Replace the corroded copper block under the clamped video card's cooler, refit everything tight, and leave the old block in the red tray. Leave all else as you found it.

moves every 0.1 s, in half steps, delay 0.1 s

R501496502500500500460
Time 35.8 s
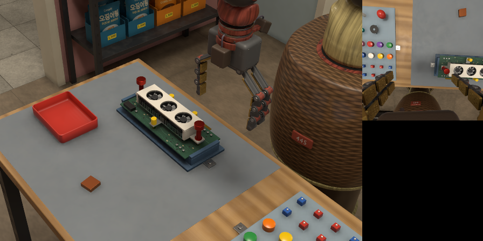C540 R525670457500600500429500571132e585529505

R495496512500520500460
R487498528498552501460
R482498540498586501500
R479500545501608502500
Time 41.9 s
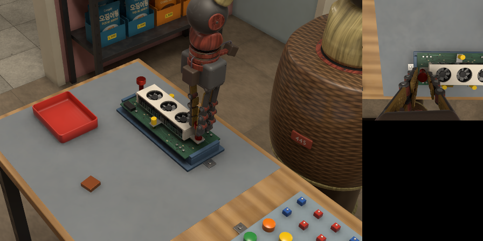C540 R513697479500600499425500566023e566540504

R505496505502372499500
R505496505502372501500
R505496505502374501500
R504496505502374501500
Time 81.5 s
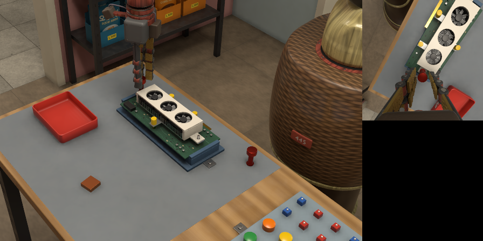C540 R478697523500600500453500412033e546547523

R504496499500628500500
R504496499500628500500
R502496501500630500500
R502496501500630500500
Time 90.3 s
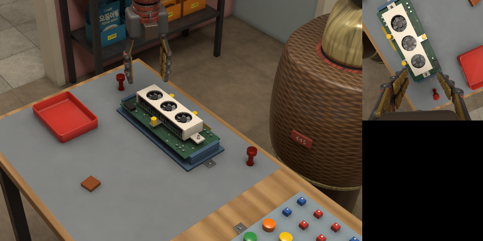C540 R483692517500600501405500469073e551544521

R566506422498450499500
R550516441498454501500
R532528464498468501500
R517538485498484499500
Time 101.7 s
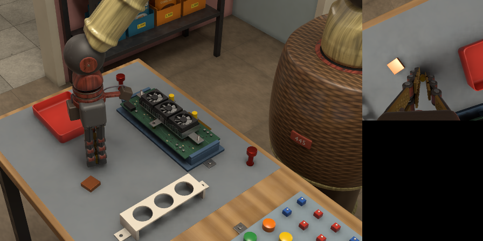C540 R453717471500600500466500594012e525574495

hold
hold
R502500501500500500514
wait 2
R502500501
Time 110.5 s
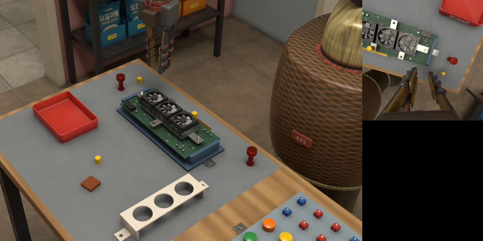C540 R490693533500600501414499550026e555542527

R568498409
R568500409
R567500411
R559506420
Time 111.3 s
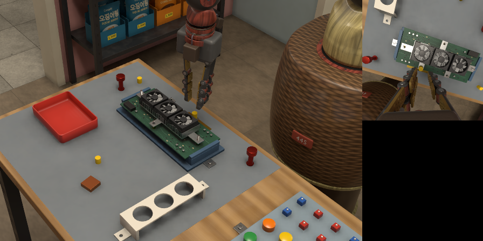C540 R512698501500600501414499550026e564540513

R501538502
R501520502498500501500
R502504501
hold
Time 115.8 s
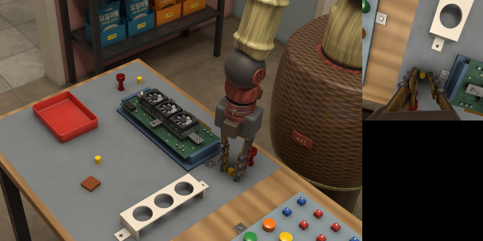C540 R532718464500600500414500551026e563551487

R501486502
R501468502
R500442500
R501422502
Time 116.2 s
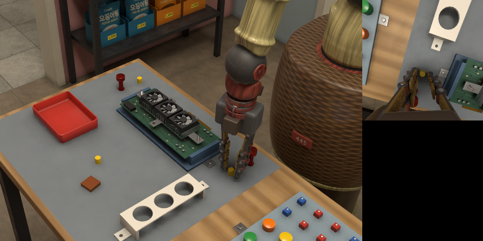C540 R532714464500600500414500551026e564549488

R494414508500490500535
R484420517500472500500
R468436534500454500500
R446452554500444500500
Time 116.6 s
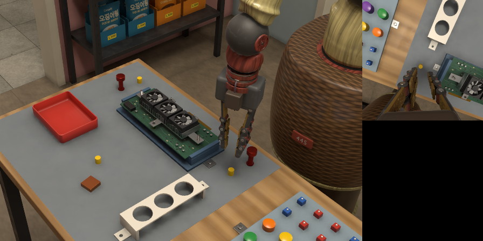C540 R531699466499600500408500540026e573540496

R430470571502438499500
R422484579502436499500
R421494582502436499500
R421498584502436501500
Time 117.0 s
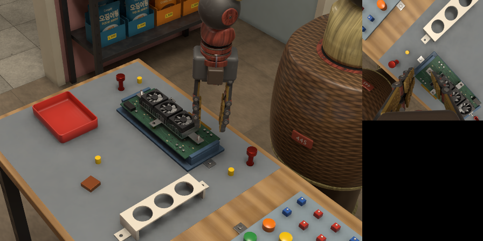C540 R515693481501600499400501492051e569538506

R423500581502436501500
R426502580502436501500
R434508570502440501500
R448518553502446501500
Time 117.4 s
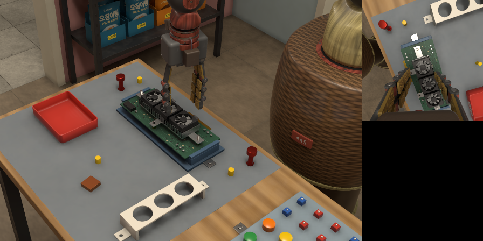C540 R500694497501600499413500451061e560540512

R468528534502460501500
R488534516501480502500
R499530504
hold
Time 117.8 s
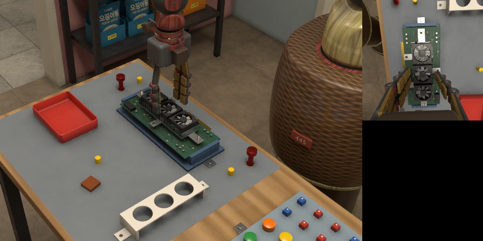C540 R495701501501600499423500436061e553545513

hold
R504496499501500502500
hold
hold
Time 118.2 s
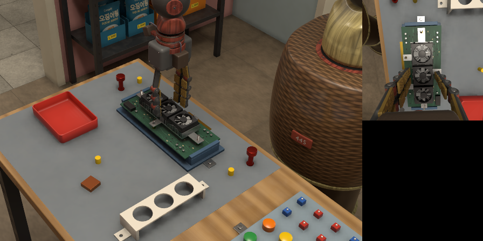C540 R496701501500600500423500436061e553545513

R502500501500502500500
R504506501
R504512499500502500500
R504516499
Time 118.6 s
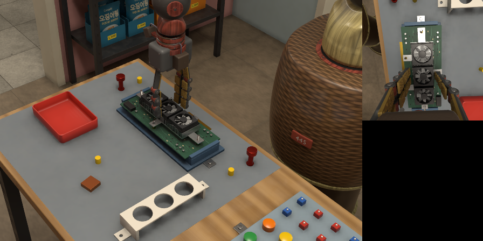C540 R496702501500600500423500437061e553545513

R502514499
R502510501
R502504499
hold
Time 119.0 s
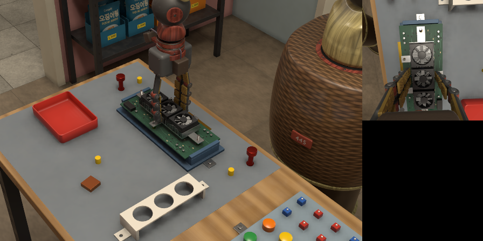C540 R496706501500600500422500437061e551547512

hold
R504496501500500500485
hold
hold
hold
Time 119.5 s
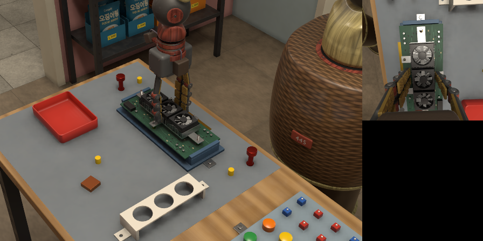C540 R496706501500600500422500437061e551547512

hold
hold
hold
hold
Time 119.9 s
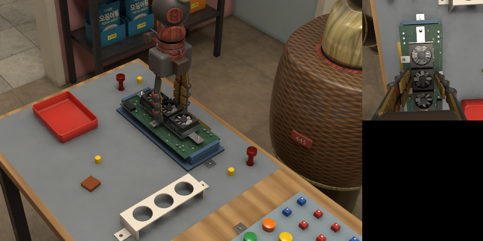C540 R496706501500600500422500437055e551547512

R502496501
R502488501
R502476501
R504460501
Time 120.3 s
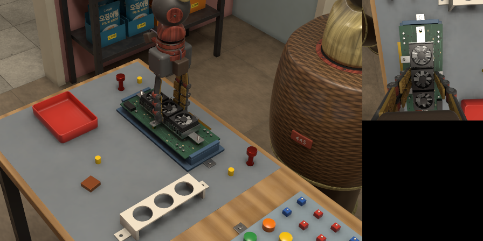C540 R496705501500600500422500437055e551547512

R503452497
R494452487
R480462472
R462474452
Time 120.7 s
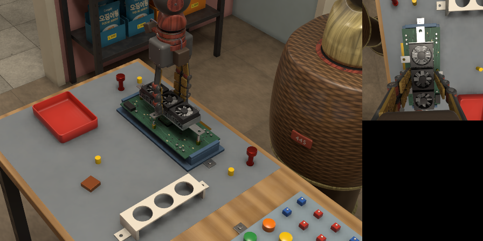C540 R496698500500600500422500437055e555543513

R451486435
R444496424
R444506422
R447518427499500502500
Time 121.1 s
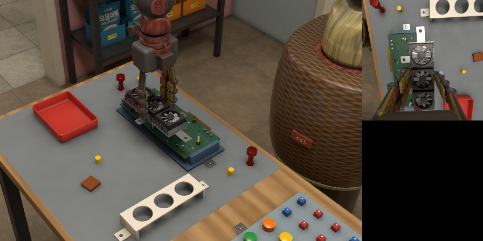C540 R485696487501600501422501437055e549547505

R455532435
R468550453
R479562470
R492568488
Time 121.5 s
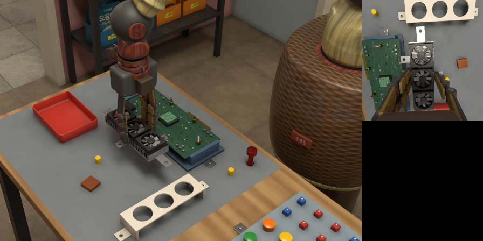C540 R476702475501600501422501437055e542554499

R499564496
R502548501
R505528503
R502508501
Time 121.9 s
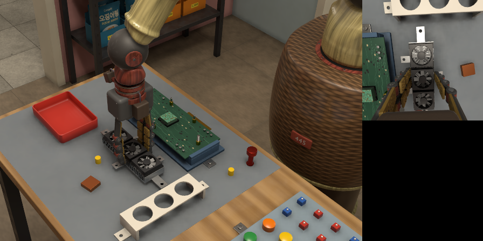C540 R475716474500600500422500437055e535564496

hold
hold
R502502501500500500510
R502502501500500500506
hold
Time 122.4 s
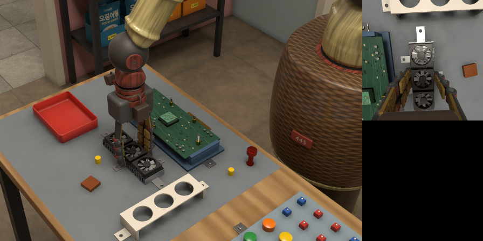C540 R475717474500600500422500437055e535564496

hold
hold
hold
R502476501
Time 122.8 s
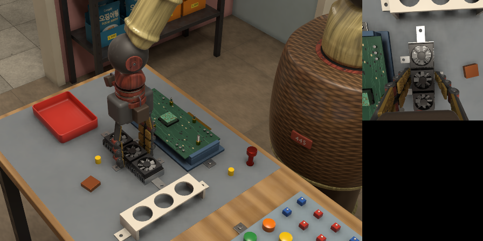C540 R475718474501600500422501437061e534564496

R504442501
R508416508501500502486
R520414521
R537434546
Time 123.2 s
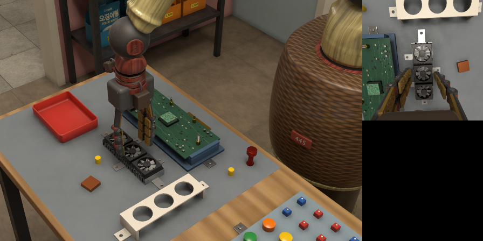C540 R476704475499600500422500437051e541555499

R554454570
R568476589499498498500
R574488596
R567502585
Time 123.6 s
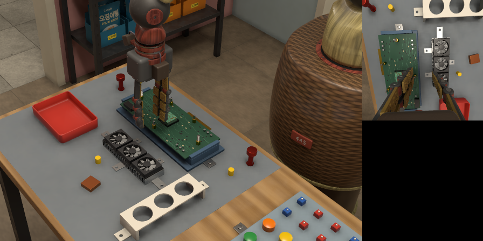C540 R486698489500600499423499437047e549548506

R554518568
R534532542
R515544519
R503540503
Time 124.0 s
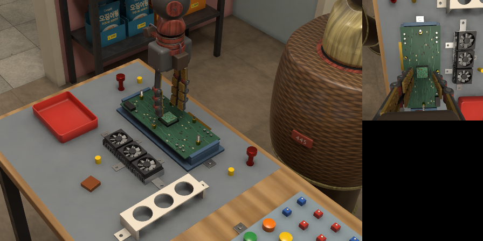C540 R496704501500600499423500436047e551547512

R502528499
R504512501
R504502501
R504498501
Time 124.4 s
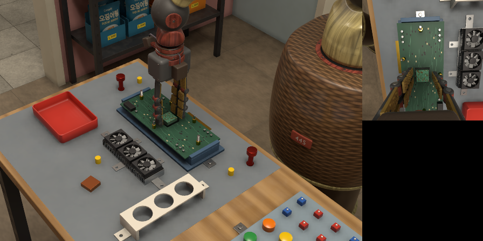C540 R495709501500600500423500436047e549549512

hold
hold
hold
R504496499500502500473
R504496499
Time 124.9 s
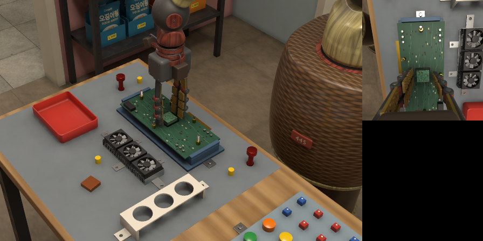C540 R496709501500600500422500437047e548550512

hold
hold
hold
hold
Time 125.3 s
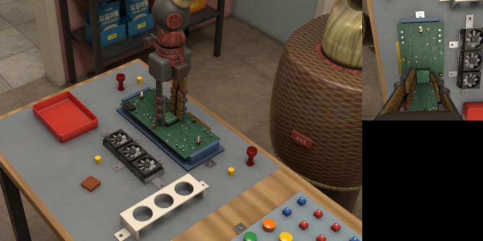C540 R496709501500600500422500437033e549550512

hold
hold
hold
hold
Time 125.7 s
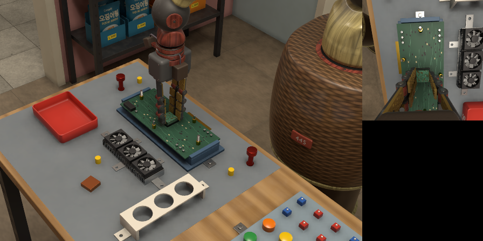C540 R496709501500600500422500437031e549549512

R502496499
R502488499
R502478499
R502464501
R501454502501504502500
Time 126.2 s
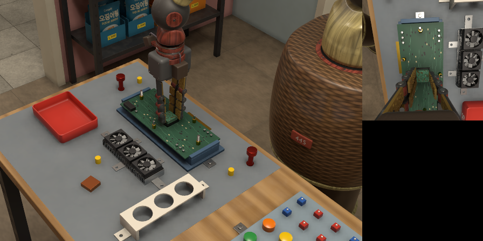C540 R496707501500600500422500437031e551547512

R480454501500518500500
R455462504500538500500
R421476505500554500500
R398488507500564500500
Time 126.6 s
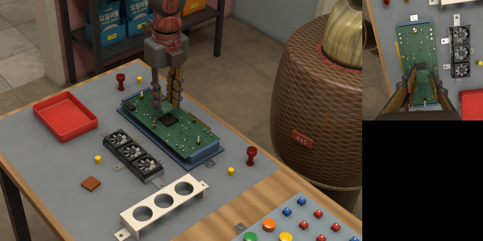C540 R490699502500600500412500452031e550546513

R384494509500568500500
R383498511501568502500
R385496511501568502500
R387494510501568504500
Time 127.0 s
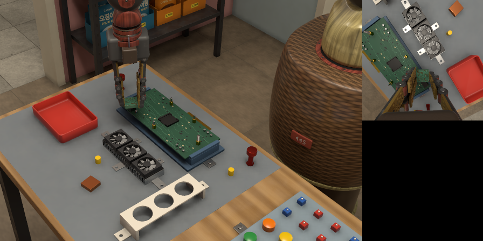C540 R469699503501600500400501490031e540552514

R385494511501568504500
R387500510501568502500
R392512509499570502500
R405524507499568502500
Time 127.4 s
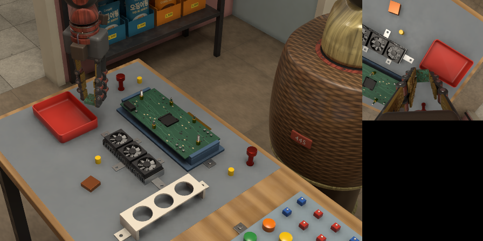C540 R446698505501600500407501537031e527563514

R437532505501562504500
R469532502501550504500
R494520500501530504500
hold
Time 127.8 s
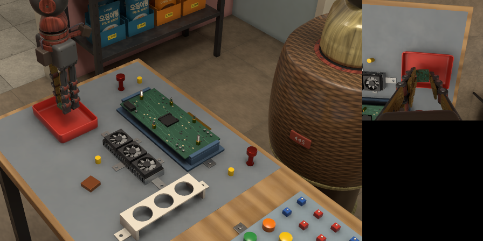C540 R431706507501600500433500575031e517576515

R504496501
hold
hold
hold
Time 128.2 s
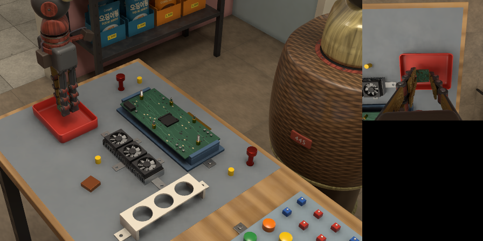C540 R431706507500600500435500576031e517576515

R502508501
R501524502
R501540504
R499544502
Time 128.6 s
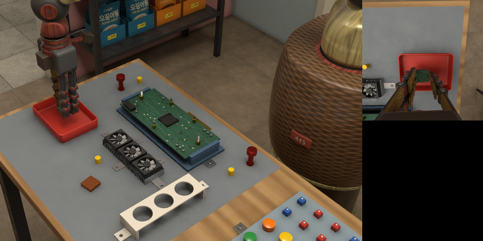C540 R431710507500600500435500576031e515579515

R501532502
R504518499
R504502499
hold
